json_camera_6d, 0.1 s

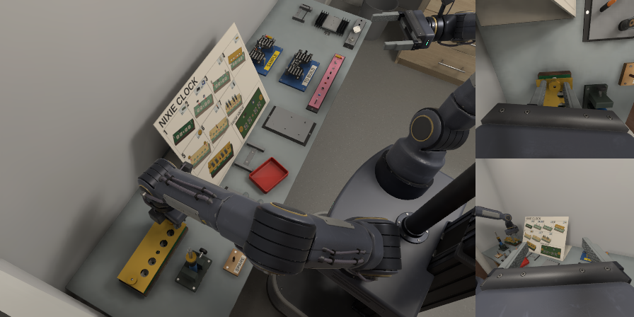R 397 -350 994, -100 6 -2, -6 -83 55, 110. L -174 159 941, -5 51 86, 81 52 -27, 33. Camera 1759, 5 -52 -86
{"right": {"position": [0.397, -0.350, 0.994], "rotation": [-0.020, -0.553, -0.833, -0.059, -0.831, 0.553], "gripper": 0.110}, "left": {"position": [-0.174, 0.159, 0.941], "rotation": [0.586, -0.679, 0.442, 0.809, 0.525, -0.266], "gripper": 0.033}}

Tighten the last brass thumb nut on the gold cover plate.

{"right": {"position": [0.396, -0.350, 0.994], "rotation": [-0.019, -0.553, -0.833, -0.057, -0.831, 0.553], "gripper": 0.110}, "left": {"position": [-0.174, 0.159, 0.940], "rotation": [0.589, -0.677, 0.441, 0.807, 0.527, -0.268], "gripper": 0.033}}
